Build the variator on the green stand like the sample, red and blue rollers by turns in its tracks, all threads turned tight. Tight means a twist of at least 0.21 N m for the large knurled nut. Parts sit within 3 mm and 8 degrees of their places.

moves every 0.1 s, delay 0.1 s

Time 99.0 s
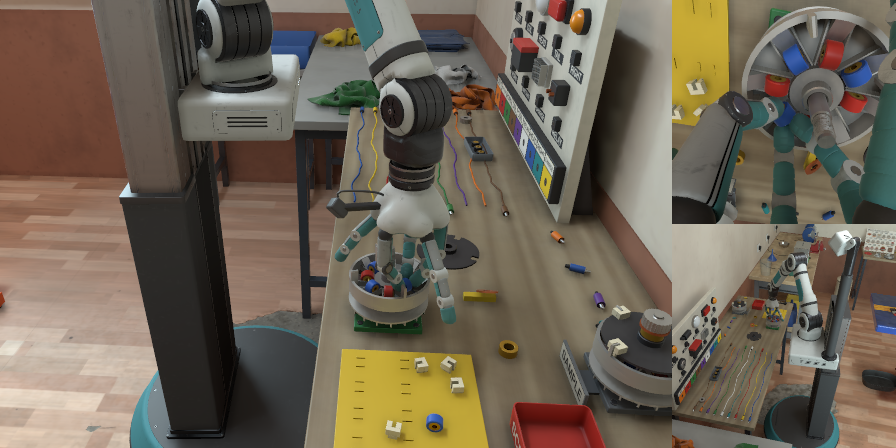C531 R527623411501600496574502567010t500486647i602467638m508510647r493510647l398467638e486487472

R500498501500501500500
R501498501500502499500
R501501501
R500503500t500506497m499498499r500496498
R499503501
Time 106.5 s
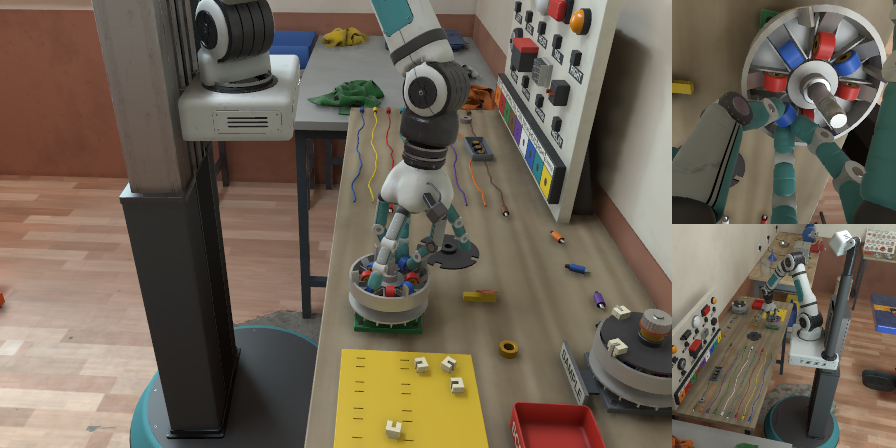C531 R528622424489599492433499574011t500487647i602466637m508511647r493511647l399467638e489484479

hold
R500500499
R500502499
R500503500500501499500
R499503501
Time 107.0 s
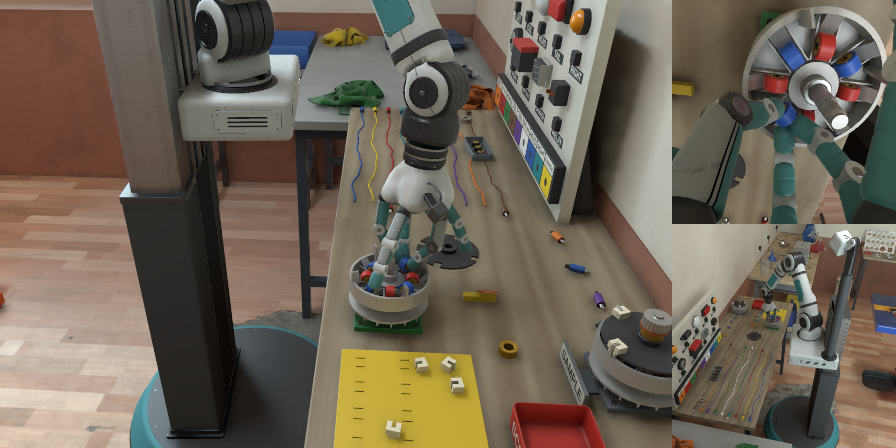C531 R528623423489599491433499574011t500487647i602466637m508511647r493511647l399467638e489484479

R499501501500500500500
R499500500i499501501m499497499r502495498
hold
hold
hold
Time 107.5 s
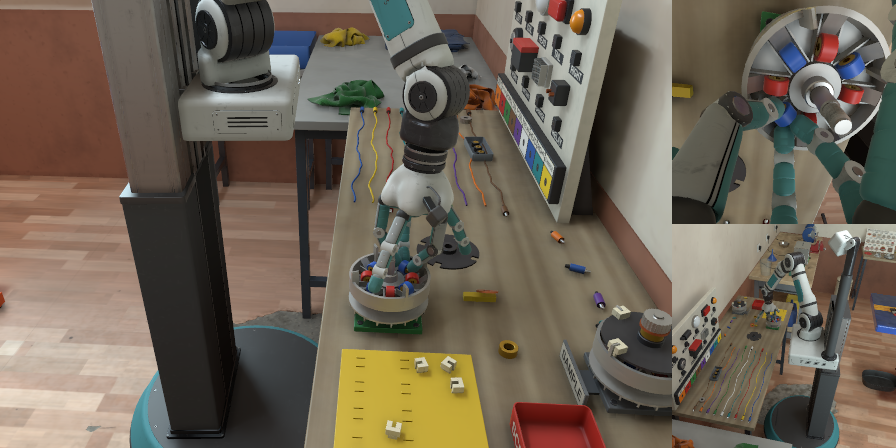C531 R528624423489599491434500575010t500486647i602467638m508511646r493510647l399467638e489485478

R500499501499500500500t500502499m500499500r501498499
R500499501499500501500t500500499m500501500r500501500
R499500500t500499500
R499500500m500501500r499501500
Rt500499500m501501500
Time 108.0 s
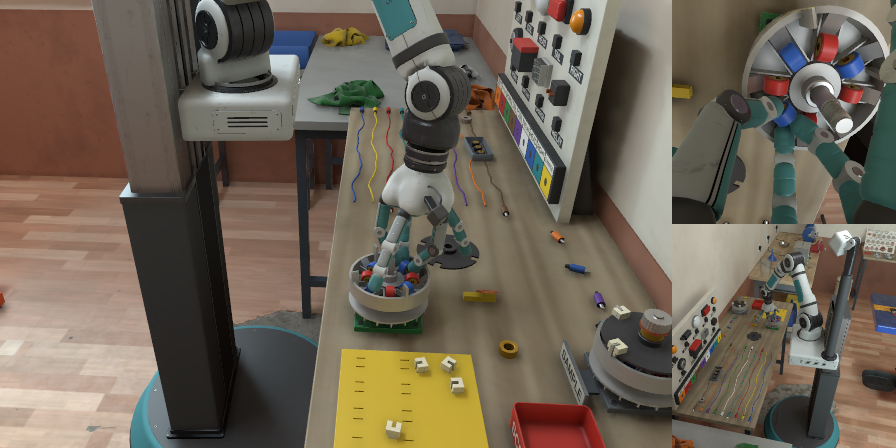C531 R528624423488599490434500575012t500485647i602467638m508511646r492511647l399467638e490485479

Rt500498500m502502500r498501500
Rm503503500r498502500
hold
Rm503503501
Rm503503501
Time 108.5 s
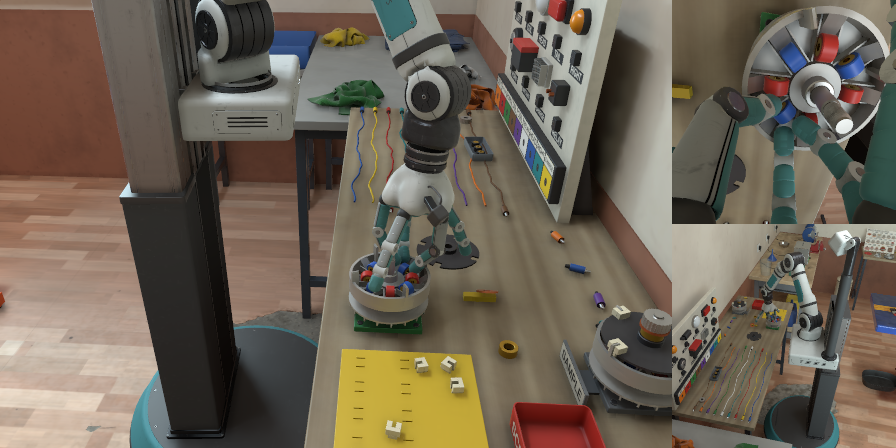C531 R528624423489599490434500575016t500483647i602467638m509512645r491513647l399467638e490485478

Rm503503502
Rm503504502
R499497501
R499489501
R499483500
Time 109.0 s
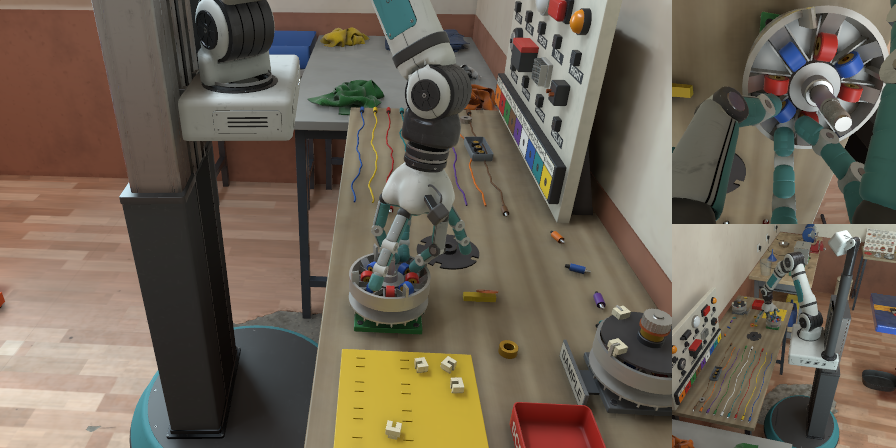C531 R528623423488599490434499575019t500483647i602467638m511515647r490513647l399467638e490485479

R499487500i503499497m499499500l497499498
Ri507497494m498497500l493498495
Ri509497493l491497493
Ri508497494l493498494
Rl495498496
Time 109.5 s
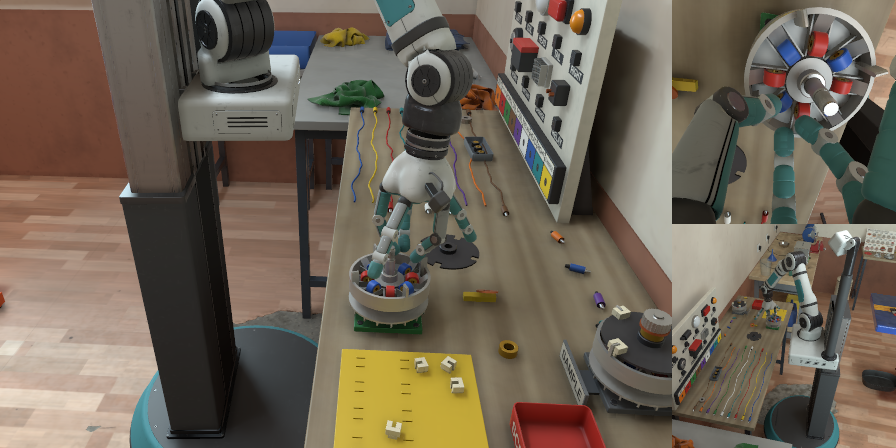C531 R528619423489599490434500575018t500483647i609465632m510514647r490513647l391465633e488483481

Ri502499498r500500499
Rt500496501m503504501r497504501
Rt500477506m514519506r486519506l499500499
Rt500454505i503499497m528538506r472539506
Rt500445501m537551499r464550499
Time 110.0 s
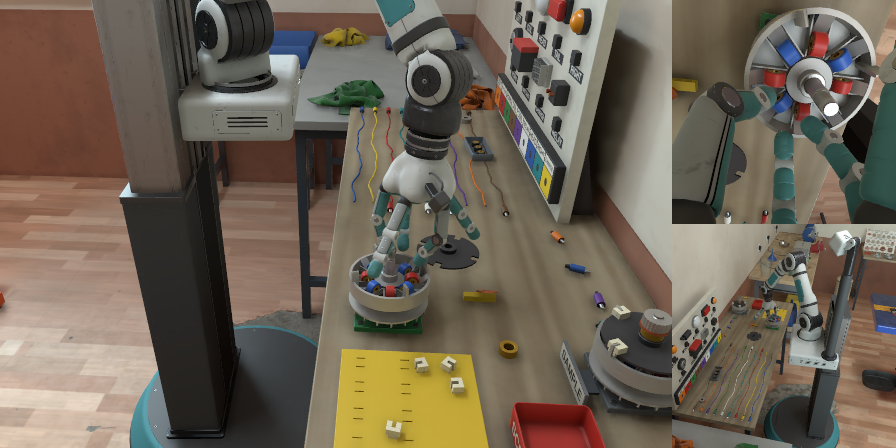C531 R528619423489599490434500575044t500469651i610464632m517524651r483524651l388463630e488483481

Rt500451494m529541494r470541494
Rm518526493r481526493
Rt500485496i502500498
hold
Rt500498499
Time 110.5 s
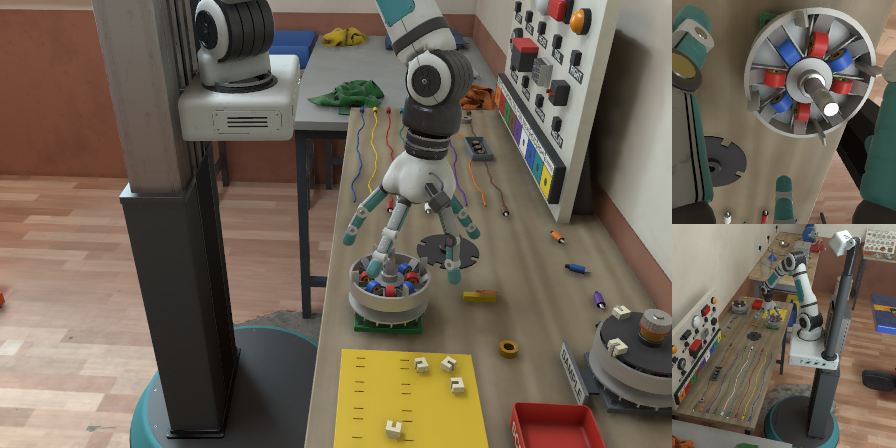C531 R528619423489599490434500575158t500410647i612464630m552572647r447572647l387463629e488483481

R500499502i502499498
R503498506499501500500
R507498512499504499500
R510497517499513498500i501500499
R511496519499523497500
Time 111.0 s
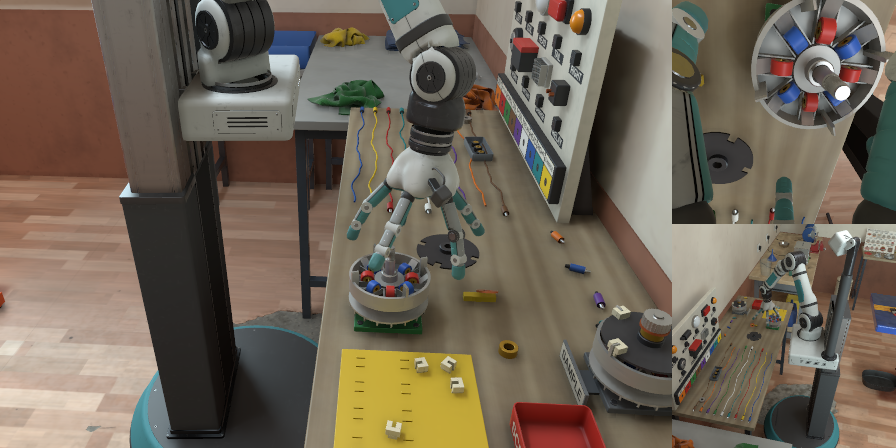C531 R530618427489599490438501578158t500410646i613463629m552573647r447573647l387463629e488482482

R510497517498528496500
R509497515498530496500t500502500m500499499r501499500
R508497513498531496500t500506500m498496499r503496500
R507497513498531496500t500509500m496494500r505493500
R507498513499530496500t500510500m495492500r506492500
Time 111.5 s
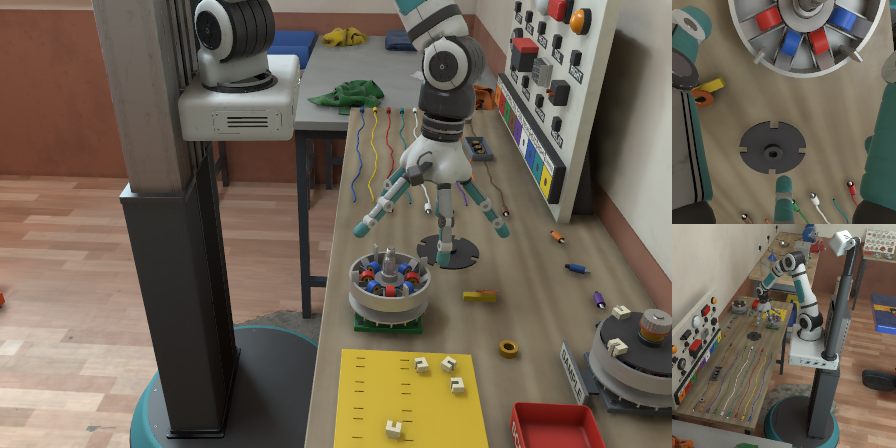C531 R536617435491599492489507599156t500414647i611464631m551570647r449570647l387463629e489481486

R507498512499530497500t500510500m494492500r506492500
R507497512499531497500t500508500m494491500r506492500
R507497512498531497500t500506500m494491500r506492500
R507498513499531497500t500505500m493491500r506491500
R507498513499531497500t500505500m493491500r506491500
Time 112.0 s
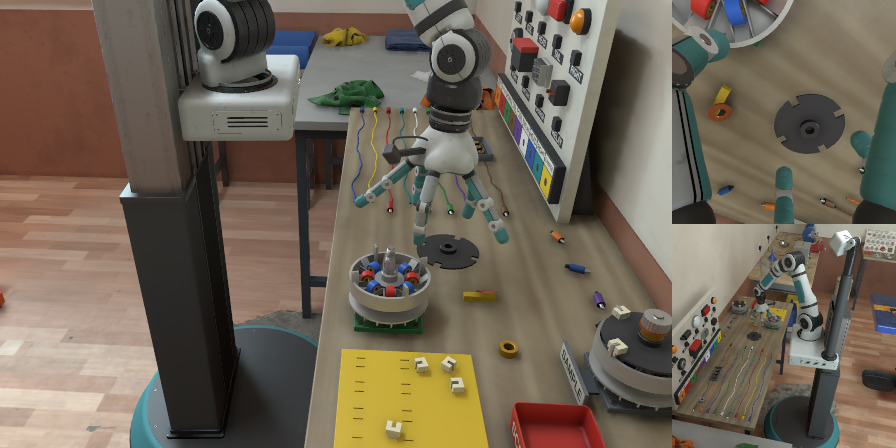C531 R540616442492600494546509588126t500428647i611464631m542557647r459557647l387463629e489480489

R507498512499530497500t500507500m493491500r506491500
R508499512499530497500t500508500m493491500r506491500
R507500512500531497500t500508500m493491500r507491500
R507502512500531497500t500508500m493491500r507491500
R507503512500531498500t500508500m493491499r507491500
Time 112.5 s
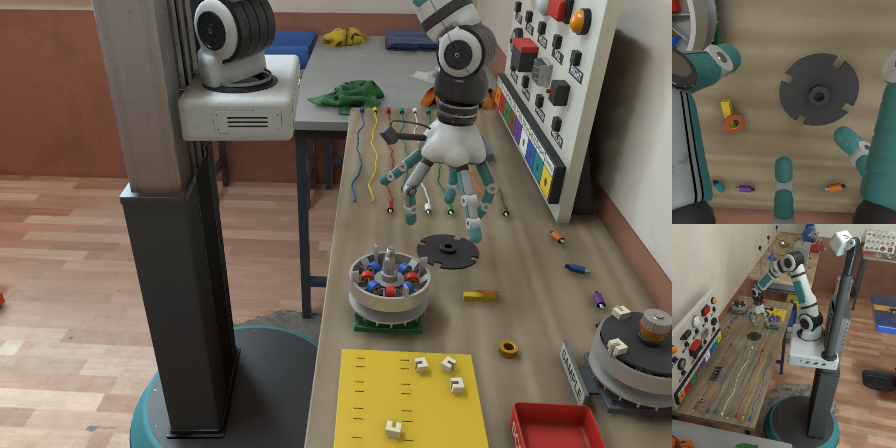C531 R545616449495600496588506547097t500439647i611464631m531543647r468544647l387463629e490480491

R506504512500531498500t500508500m493490495r507491496
R506506511500531498500t500509500m493490491r507490492
R505507510500531498500t500510500m494491489r507491489
R505509508500531498500t500511497m494492490r506491489
R504510508500531498500t500511493m498497494r505493493
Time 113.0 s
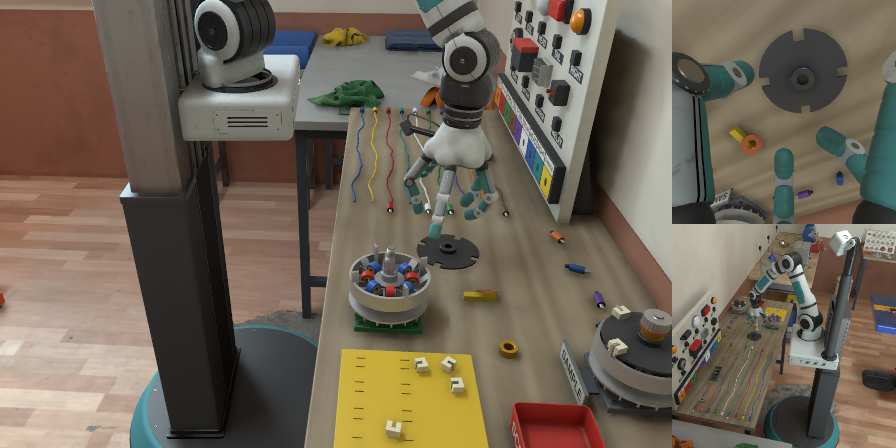C531 R549619455497600498599503489062t500453647i611464631m520528637r479529638l387463629e493481492

R503512507500530498500t500511490m498497498r502497497
R502513505500530498500t500510489m498497499r502497499
R501517504501529498500t500510493m498497500
R501520504501526498500t500506499i500500499m497496498r503495498l502500501
R501519502501517499500t500496503i501499498m500499500r501499500l499500500
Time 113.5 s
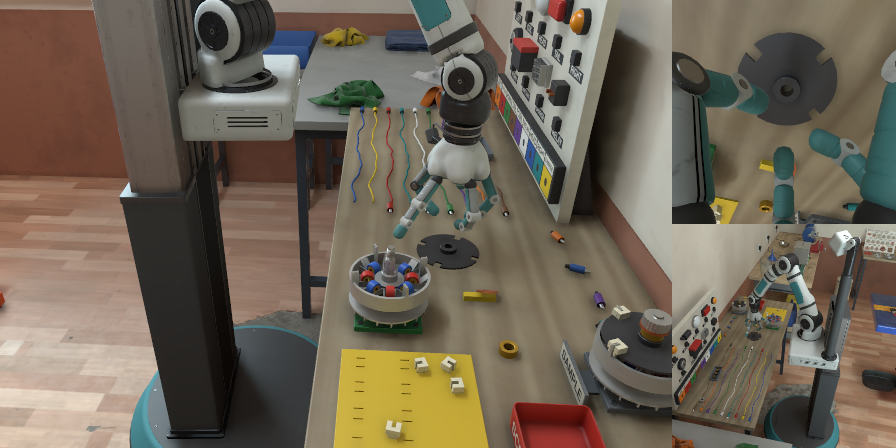C531 R551628458499600500578501437042t500470634i611464631m517523633r483523633l387463629e498484491

R500515501500508500500t500498498
R499508500t500502497l499500499
R499502500500500499500t500504496i503499497m498497498r502498498l501500501
Rt500509495i501500499m494493495r505493495l504501504
Rt500500501i504499496m500501500r499501500l499500500
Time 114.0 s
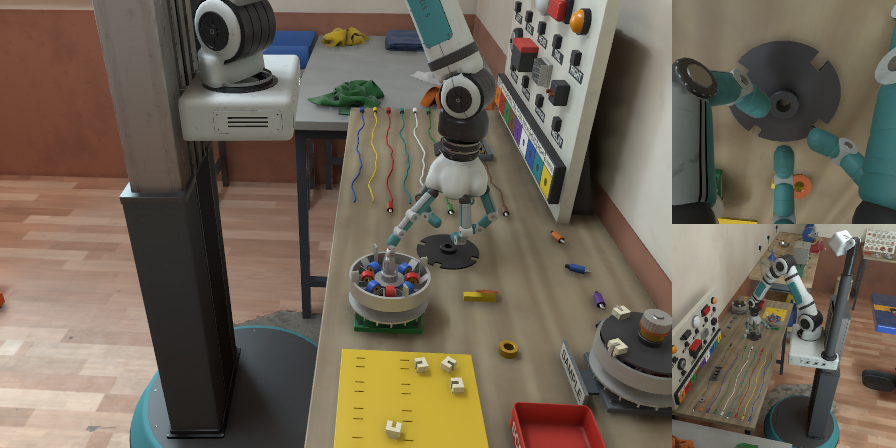C531 R551633459500600500570500428038t500471632i608465633m516521631r485521632l388463629e502487488

Rt500499502i504499496m502503502l499500499
Ri504499497
hold
Ri504499496l498499498
Ri503499497
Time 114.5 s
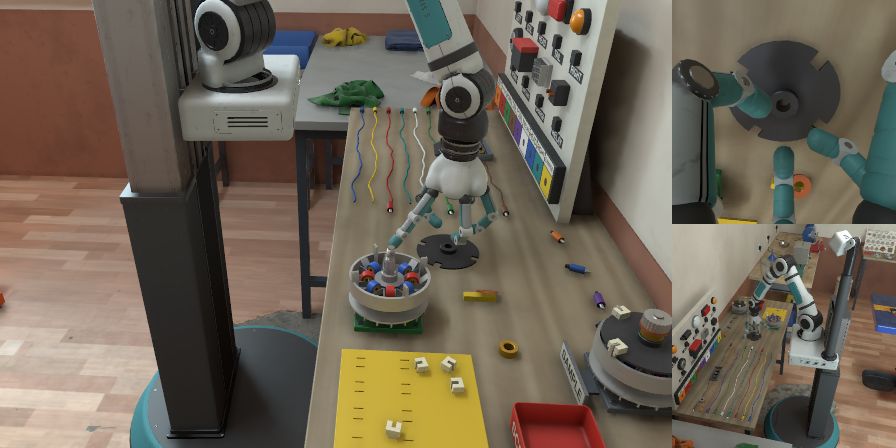C531 R551633459500600500570500428039t500472633i610464632m516522632r484522632l390464632e502487488

hold
Rl497499497
hold
R498504500
R498514500
R499520500
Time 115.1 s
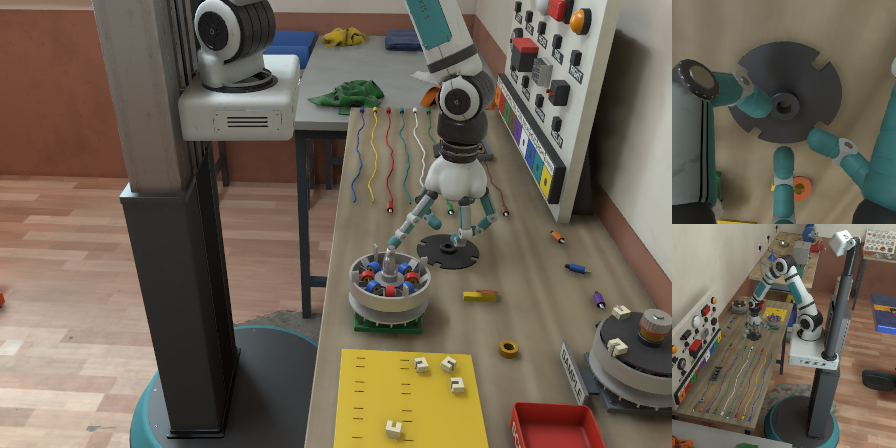C531 R551635459500600500570500428040t500471633i613464629m516522632r484522632l389464631e502487488

R499520500
R499515500
R499507500
R499501500
Rt500502500m499499500r501499500l499500498
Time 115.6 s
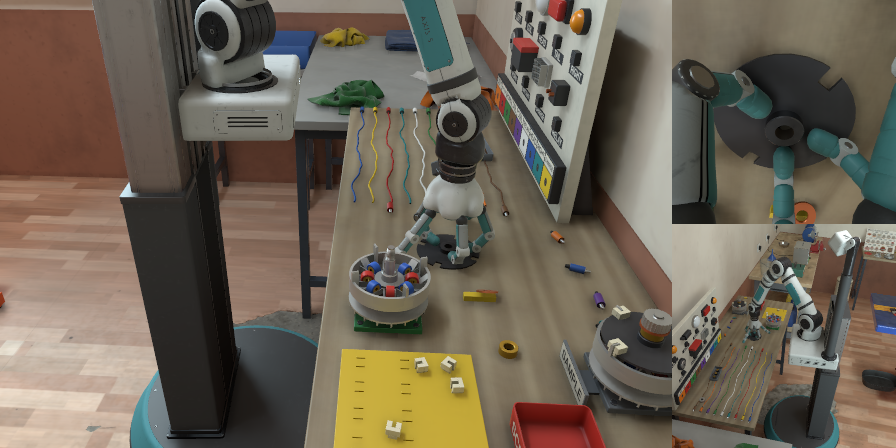C531 R551643459500600500570500428040t500472633i613464629m516522632r484522632l389464631e507492485

Rt500505500m497496500r503497500
hold
R499500500t500504500m497496500r503497500
Rt500504500m497496500r502496500
Rr502496501
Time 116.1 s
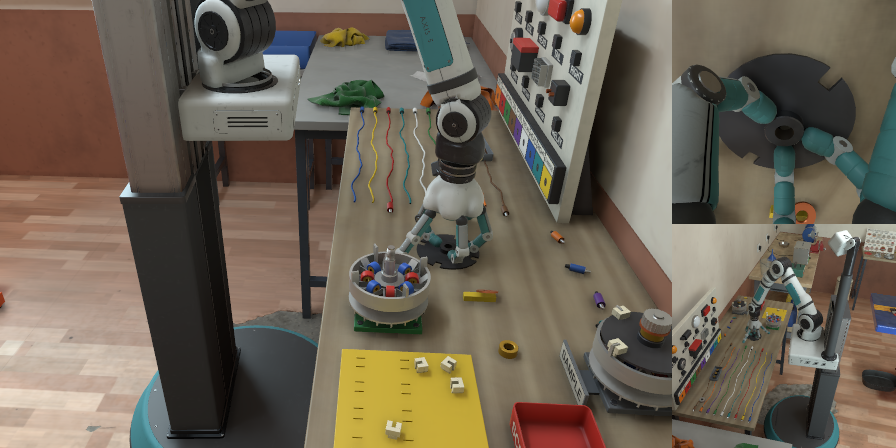C531 R551643459500600500570500428029t500477632i613464629m513518632r487519632l391465633e507492485

Rt500498501m500501501r502496501
Rt500498500m501501500r503496500
Rt500504498i499500501m498497498r502498498l497499497
Rt500510494i494502505m494492495r504495495l499500499
Rt500515490m492489492r506492492l503501502
Rt500513491i494502505m493490493l505501504
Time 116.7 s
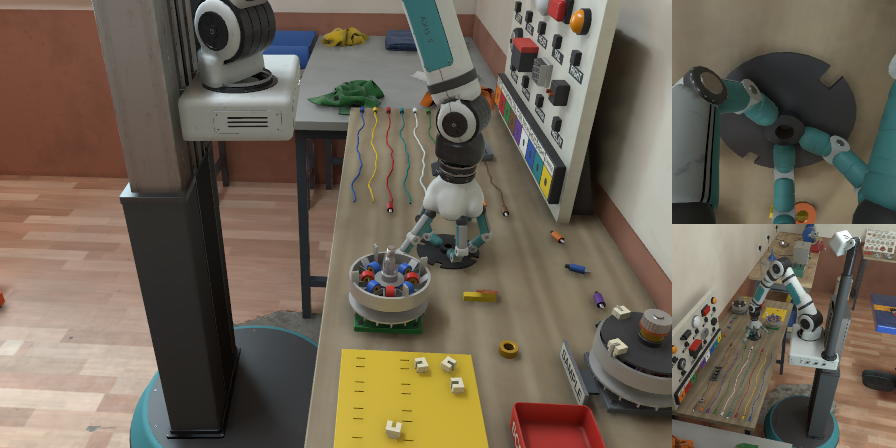C531 R551643459500600500570500428024t500479632i610464632m512517632r489515632l393465634e507492485

Ri494502505l504501503
Ri494502505l504501503
Ri494502504r506491493l504501503
Ri494502504l504501503
R499497500i494502504m494489492
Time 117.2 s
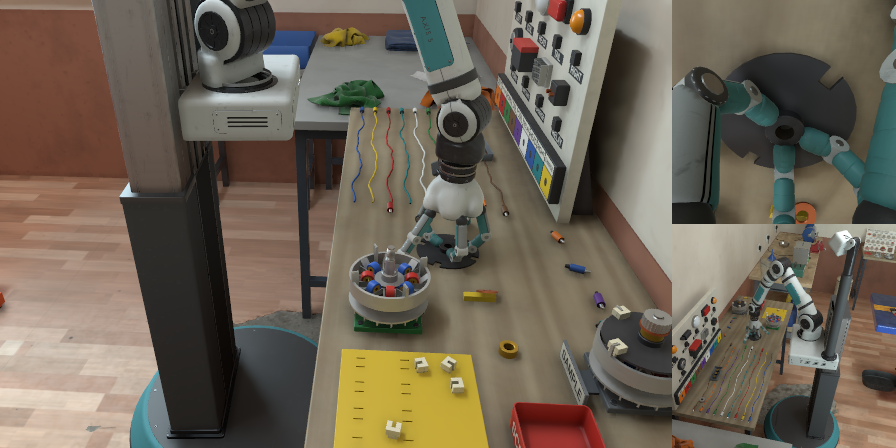C531 R551643459499600500570501428024t500479632i604466637m512517632r489515632l396467637e507493485

R499492500i494502504
R499481499500501499500i493502504r505491493l503501502
R497470497500503500500i493502504
R491459489500508500500i493502504
R484453479500514500500i493502504
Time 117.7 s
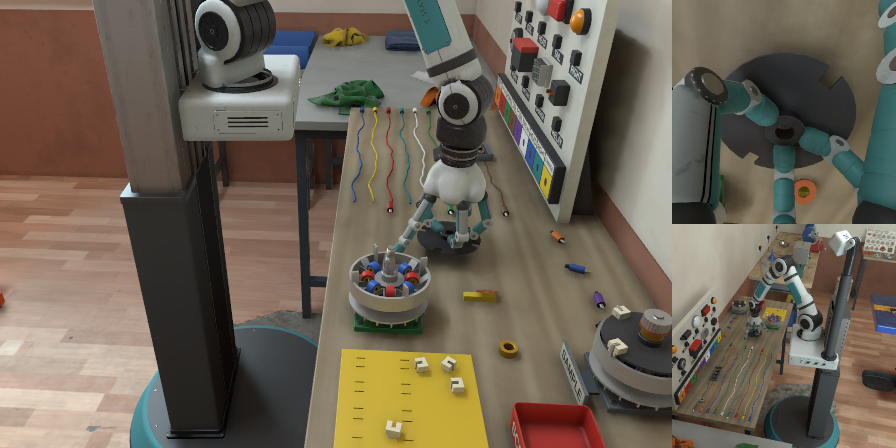C531 R550634457500600500567501426024t500479632i595469642m512517632r489515631l402468642e502488487

R476457468500518501500
R471466461500521501500
R469471457500522501500
R468473456500521501500
R468474456500521501500
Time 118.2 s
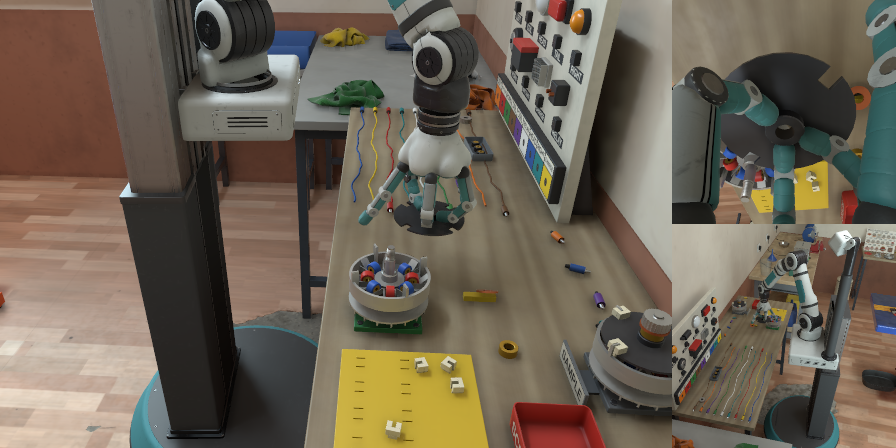C531 R536613438499600501536501407024t500479632i590471645m512517632r489515631l403469642e486479488

R469475458499521501500
R472485464499516501500
R478498471500511501500
R487512481500507501500
R494520491
